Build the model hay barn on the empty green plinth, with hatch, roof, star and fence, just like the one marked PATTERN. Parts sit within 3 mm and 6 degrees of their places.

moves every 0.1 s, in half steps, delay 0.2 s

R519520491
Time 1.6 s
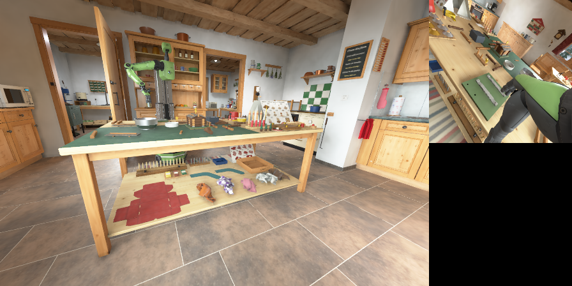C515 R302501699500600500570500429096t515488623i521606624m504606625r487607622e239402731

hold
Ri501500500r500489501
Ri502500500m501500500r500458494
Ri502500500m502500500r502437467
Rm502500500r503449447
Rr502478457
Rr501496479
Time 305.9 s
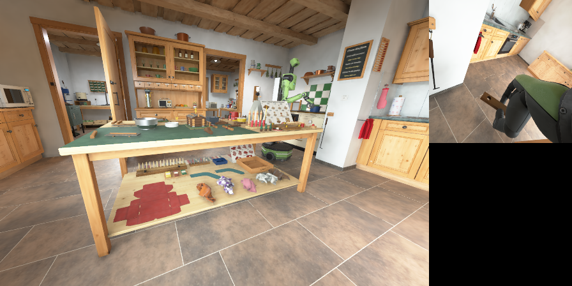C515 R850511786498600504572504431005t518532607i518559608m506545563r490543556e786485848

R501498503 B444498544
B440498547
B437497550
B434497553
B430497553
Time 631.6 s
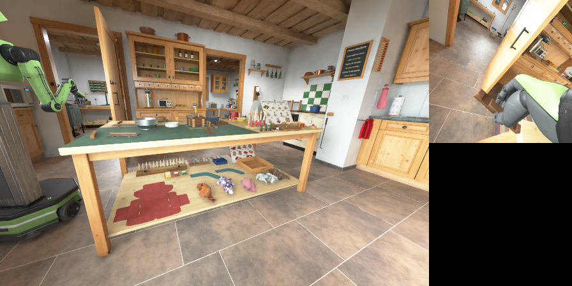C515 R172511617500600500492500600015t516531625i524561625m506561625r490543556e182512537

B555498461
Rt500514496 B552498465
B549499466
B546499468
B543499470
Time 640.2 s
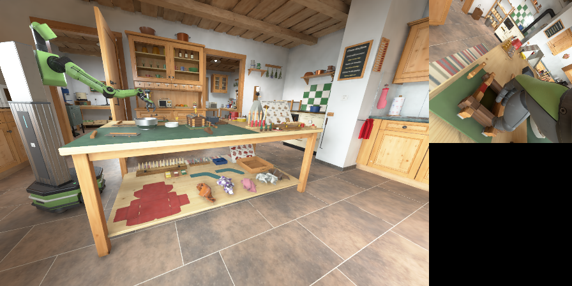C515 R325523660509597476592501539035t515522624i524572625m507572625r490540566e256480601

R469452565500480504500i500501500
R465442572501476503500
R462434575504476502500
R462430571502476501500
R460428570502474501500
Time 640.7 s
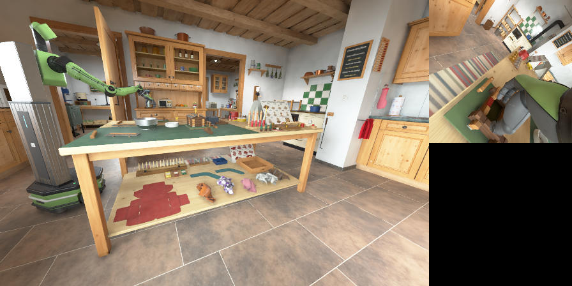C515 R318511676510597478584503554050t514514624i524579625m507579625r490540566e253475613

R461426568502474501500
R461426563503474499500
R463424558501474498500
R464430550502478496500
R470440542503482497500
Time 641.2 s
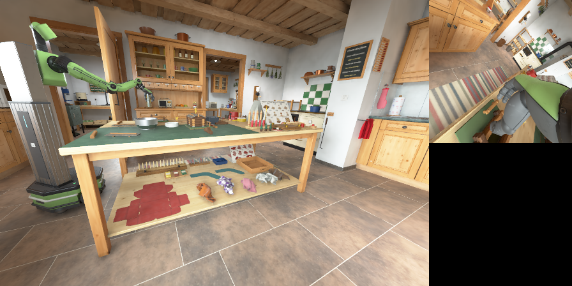C515 R309494692514597482571502570050t514514624i524579625m507579625r490540566e250468622

R478456530501486498500
R486470518500490500500
R492488507
R498496504
hold
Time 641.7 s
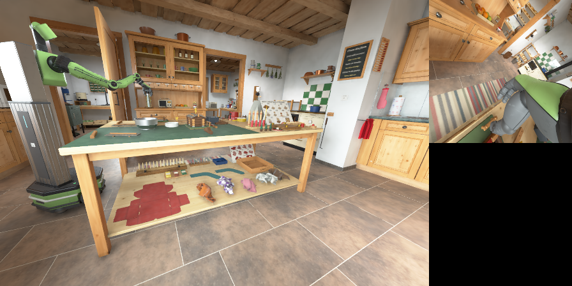C515 R302480701518597486560501580050t514514624i524579625m507579625r490540566e247462630

hold
hold
B500500499
hold
B500500498
B500500492
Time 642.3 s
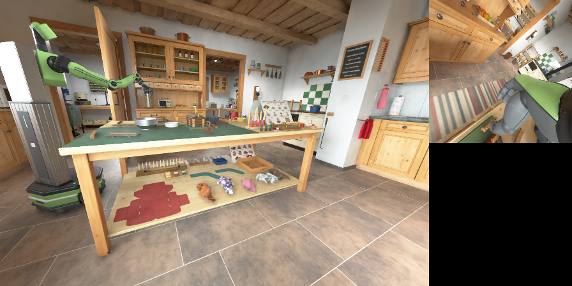C515 R302480701518597486560500580050t514514624i524579625m507579625r490540566e247461630

B499500480
R502500496 B499500464
B499500450
R504498495 B498500438
B498500431
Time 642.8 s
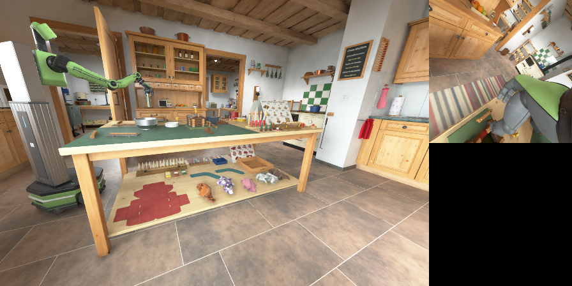C515 R311480689517597484565500576050t514514624i524579625m507579625r490540566e250462624

R501498498501500498500 B498500426
B498500425
B497500428
B498500435
B498500445
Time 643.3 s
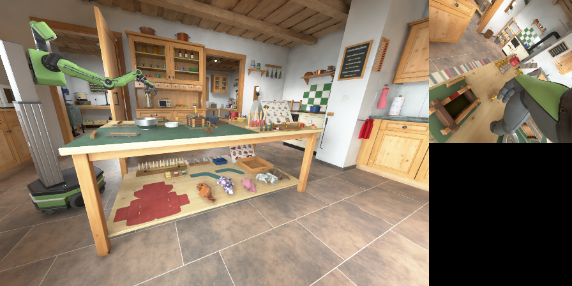C515 R338480642514597481582500557050t514514624i524579625m507579625r490540566e261462596

R498498504 B499500457
R498500504 B499500472
R498500504500500500500 B500500487
R498502505
hold
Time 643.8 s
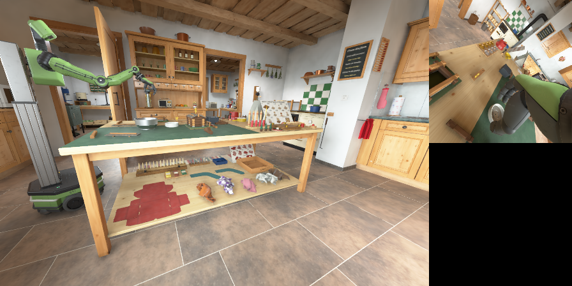C515 R348480610510597479590500543050t514514624i524579625m507579625r490540566e265462574

hold
hold
R499498497
hold
hold
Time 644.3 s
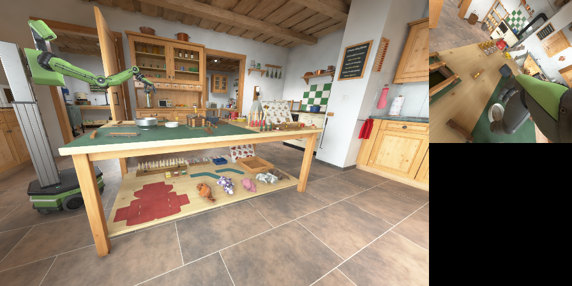C515 R347480611510597479590500543050t514514624i524579625m507579625r490540566e265462574

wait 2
R500502500
R500512500e500514500
R500528500e500530500
R500544500e500544500
R500552500e498548499
R500552500e498548499
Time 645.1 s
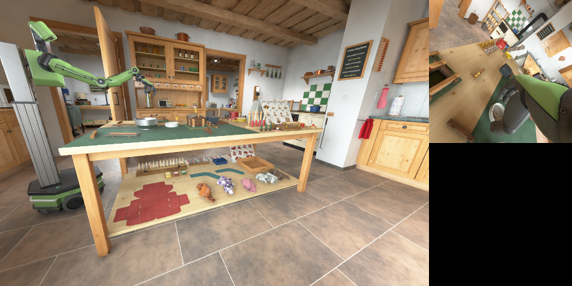C515 R347484611510597479590500543050t514514624i524579625m507579625r490540566e265467574

R499546502e498546499
R499546502e500544500
R499542502e500542500
R500540500e500540500
R500538500e500540500
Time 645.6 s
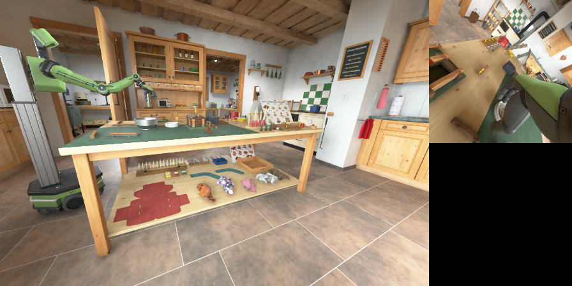C515 R347496611510597479590500543050t514514624i524579625m507579625r490540566e264477573

R498538499e500540500
R500530500e502536501
R500516500e504524502
hold
hold
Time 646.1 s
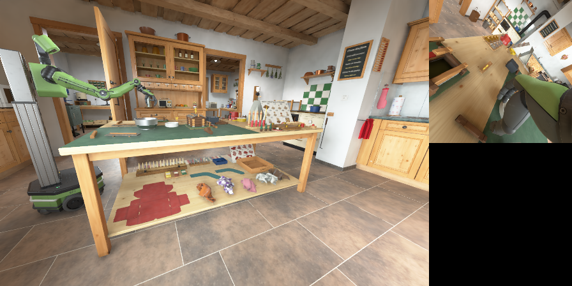C515 R347506611510597479590500543050t514514624i524579625m507579625r490540566e265487574

hold
hold
R501514498
R502526495
R505548489498502499500
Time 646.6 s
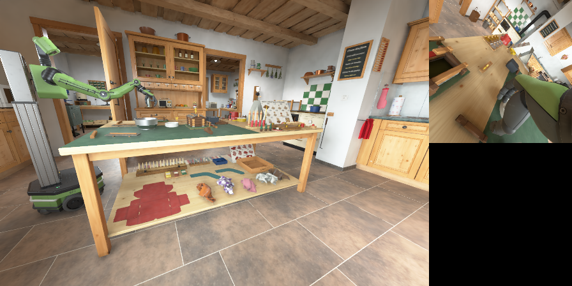C515 R347506611510597479590500543050t514514624i524579625m507579625r490540566e265488574

R507566485498504499500
R505588480498504499500
R504596476498506499500
R503590475
R501574478498504499500
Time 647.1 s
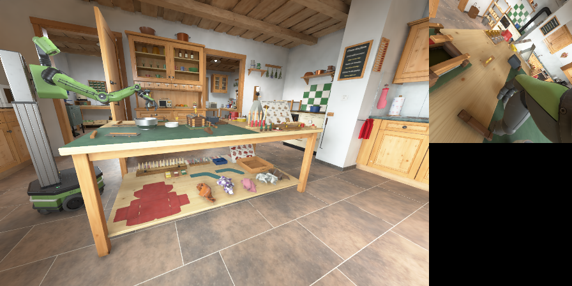C515 R348523607510597477592500540050t514514624i524579625m507579625r490540566e262497569

R498554484
R498536490
R498518495
hold
hold
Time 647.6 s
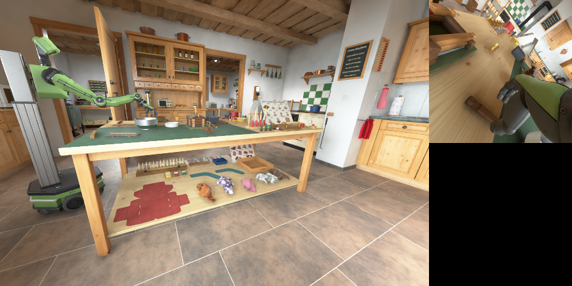C515 R349538603510597476593500538050t514514624i524579625m507579625r490540566e260501566

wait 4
R500512500t501505500i500495500m500495500
R503526499
R503542499t500505500i500495500m500495500
R503546499502500501500t500504500i500496500m500496500
R500540500t500501500i500499500m500499500
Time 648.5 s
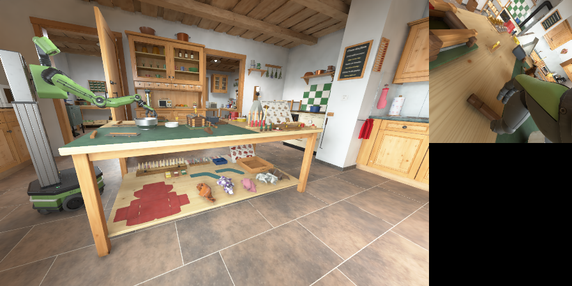C515 R349541602510597476593500538043t515517624i524576625m507575625r490540566e260502566

R500526500t500504499i500498499m500497499
R500514500t500502500i500499500m500499500
Rt500504500i500497500m500497500
Rt501509499i499495500m499495499r500500497
R499498502t500501500i500499500m500499500r500500501
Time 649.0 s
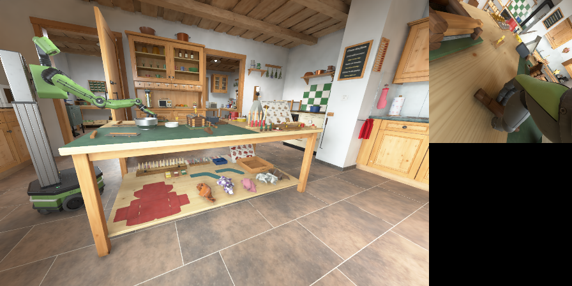C515 R349550602509597477592500538034t515522624i524572625m507571625r490540566e259503566

Rt500505499i500497499m500497499r500500499
Rt499501501i500496501m500497501r500500502
Ri500497501
Rt500502501i500497501m500496501
Rt500504500i500494500m500495500
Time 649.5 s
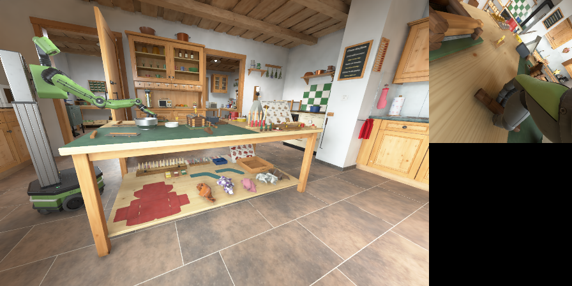C515 R349549602509597477592500538023t515528624i524566625m506566625r490540565e259503567

Rt500505500i500493500m500494500
Rt500502500i500493500m500499500
Rt500505499i500497499m500498499
Rt501512496i499495497m500496497r500500497
Rt502518494i498493496m500493496
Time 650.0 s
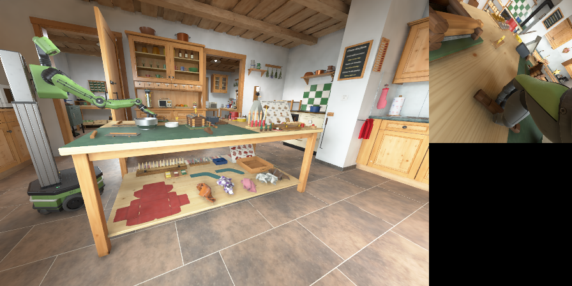C515 R349549602509597477592500538018t515529625i524561627m506562626r490540566e259503567

Rr500500497
Ri499491497m499492497r500500497
Rr500500497
Rr500500497
hold
